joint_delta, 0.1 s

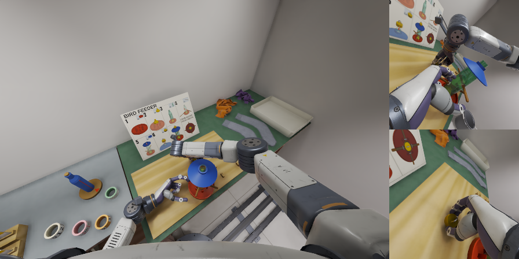R joints 61 -1 -102 62 -139 93 -45, 545 -9 31, 0 0 -100, 51 -86 0, 32, tips 15 22 124, 24 68 125, 6 69 125, -10 40 66, -21 39 59. L joints -25 13 -9 103 105 -46 -18, 336 37 113, -8 -99 -10, -100 8 1, 72, tips 15 -3 124, 23 -90 125, 7 -90 125, -10 -40 66, -22 -39 59. Torso joints 801. Base. Head -1 47. Camera 130 -1 732, 68 -1 -73, -1 -100 0

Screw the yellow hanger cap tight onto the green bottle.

R500500500500500500500483t501516497i499493498m500495498r500500498l500500498 L500500500500500500500501t500500500i500500500m500500500r500500500l501500499 B500500500 E501500
